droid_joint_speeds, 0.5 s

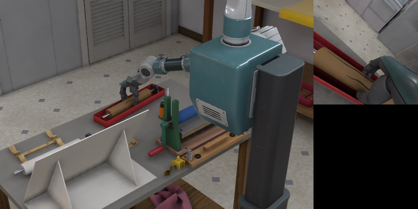R joints 55 24 -65 41 49 -36 19, 731 -213 35, 1 -1 -100, 100 6 1, 37, tips 15 20 124, 24 72 125, 6 72 126, -10 43 56, -22 42 51. Torso joints 796. Base. Camera -659 1003 1116, 61 -60 -51, -71 -71 -1

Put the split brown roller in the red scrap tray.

[0.00, -0.02, 0.00, -0.05, 0.02, 0.02, -0.03, 0.76, -0.006, -0.065, 0.026, 0.004, 0.033, 0.009, 0.002, 0.037, 0.016, 0.000, 0.000, 0.000, 0.000, 0.000, 0.000, -0.001, 0.000, 0.000, 0.000]
